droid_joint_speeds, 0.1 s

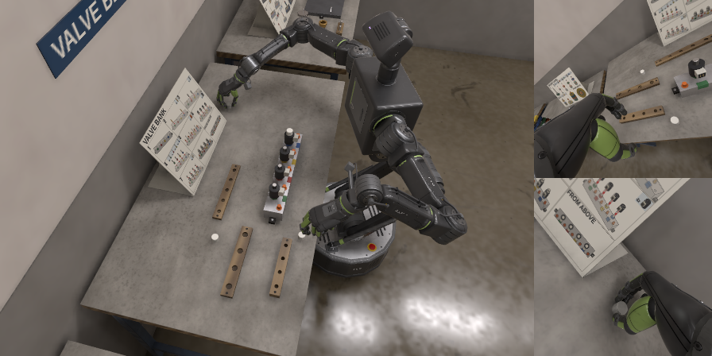R joints 87 60 -99 93 59 -48 48, 577 -330 18, 3 0 -100, 100 -2 3, 20, tips 15 26 125, 24 57 126, 6 63 126, -10 40 66, -21 39 59. L joints 118 104 -86 117 90 -85 13, 342 473 217, 0 1 -100, -100 0 0, 55, tips 15 -12 125, 23 -81 126, 7 -82 125, -10 -40 66, -21 -40 59. Torso joints 346. Base. Camera 562 1020 1212, -7 -60 -80, -99 13 -1

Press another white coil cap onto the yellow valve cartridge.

[0.00, 0.00, 0.00, 0.00, 0.00, 0.00, 0.00, 0.98, 0.004, 0.044, -0.010, -0.007, -0.020, -0.015, 0.000, -0.016, -0.006, 0.000, 0.000, -0.015, -0.003, 0.000, -0.021, 0.00, 0.00, 0.00, 0.00, 0.00, 0.00, 0.00, 0.43, 0.000, 0.000, 0.000, 0.000, 0.000, 0.000, 0.000, 0.000, 0.000, 0.000, 0.000, 0.000, 0.000, 0.000, 0.000, 0.000, 0.000, 0.000, 0.00]
